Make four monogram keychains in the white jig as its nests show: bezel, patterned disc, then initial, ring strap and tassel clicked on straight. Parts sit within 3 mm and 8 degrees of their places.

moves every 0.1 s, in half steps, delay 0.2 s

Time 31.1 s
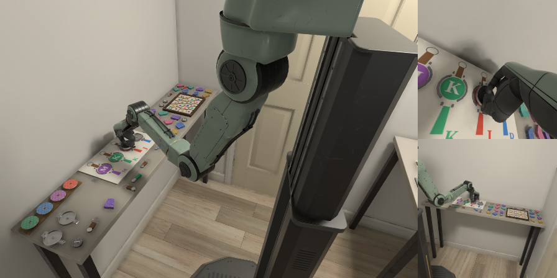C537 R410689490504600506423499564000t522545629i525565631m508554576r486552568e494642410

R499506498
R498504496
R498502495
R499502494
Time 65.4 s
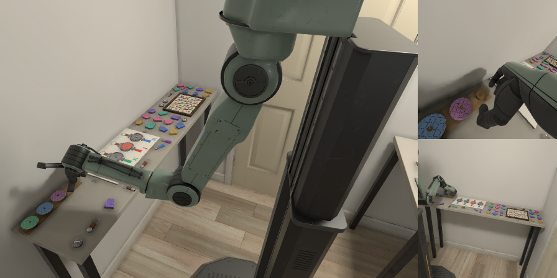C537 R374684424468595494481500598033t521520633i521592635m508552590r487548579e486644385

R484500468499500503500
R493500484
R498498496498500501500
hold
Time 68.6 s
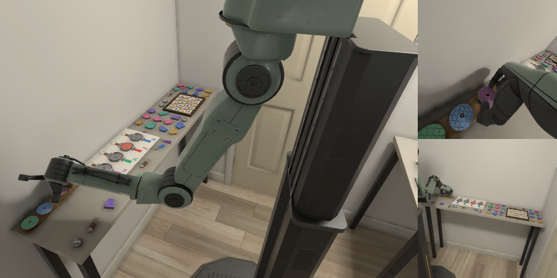C537 R367685416468594494482500598026t522525629i522587631m508554577r486551569e481642383

R562500582501502488500
R562502582501502488500
R562502582501502488500
R561504580503502488500
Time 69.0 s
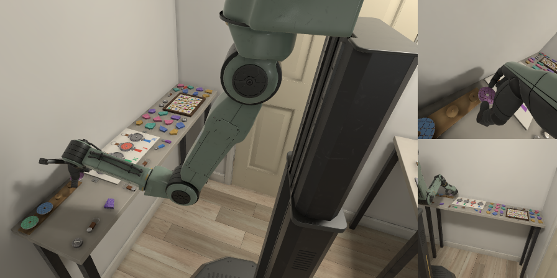C537 R380683432474597495483500598026t522525629i522587631m508554576r486551568e486644387

R553508571504502489500
R545518557503500492500
R525522533
R509524511
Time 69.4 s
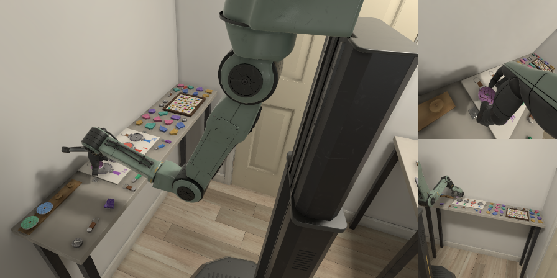C537 R393685449482598497484500599026t522525629i522587631m508554576r486551568e491646391

R501516502
hold
hold
hold
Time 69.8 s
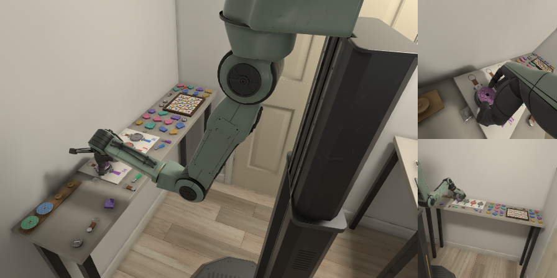C537 R395689452483598497483500599026t522525629i522587631m508554576r486551568e493646392

hold
R499502498
R502504499
R502506499
R500504500
R500504500
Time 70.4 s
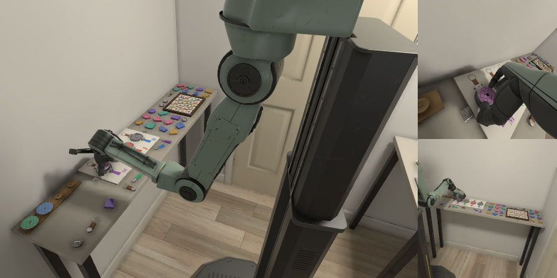C537 R395689452483598497483500599026t522525629i522587631m508554576r486551568e493646392

R500504500
R498502501
R496500500t499505499i501494498
Rt500502500i500498500
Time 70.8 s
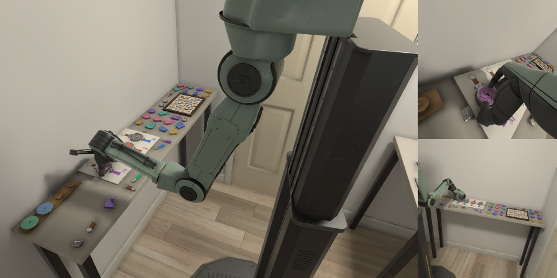C537 R395690452483598497483500599026t522525629i522587631m508554576r486551568e493646392

R497500499t501500500i500501500
Rt501499500
Rt500498500i500501500
Ri500502500m500500501r500500501
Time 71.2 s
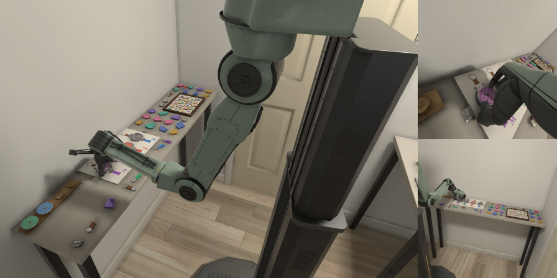C537 R395691452483598497483500599026t522525629i522588631m508554576r486551568e493646392

Rt499496503i499504503m500499506r500498505
Rm500498509r500499506
Rt497497503m500499509r500499506
Rt500499501r500499506
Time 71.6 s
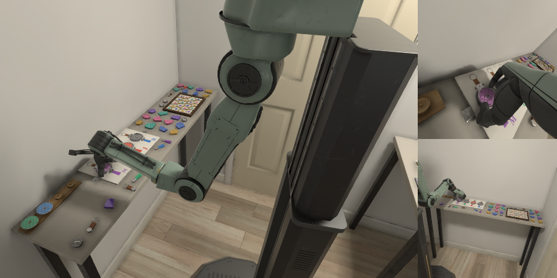C537 R394691452483598497483500599030t522523630i522590632m508554578r487551569e493646392

Rm500500504r500498505
Rr500499504
Rm500500502
hold
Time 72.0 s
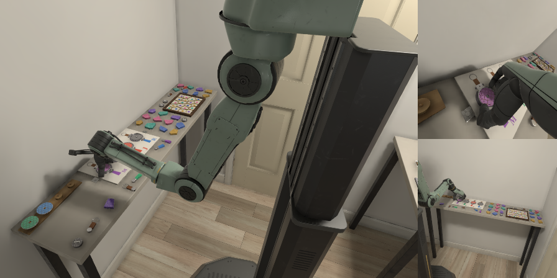C537 R394691452483598497483500599033t521520632i521592634m508552587r487549577e493646392

hold
R500488500
R498476496t499499501i500500501
R487466480
R475464458499500503500
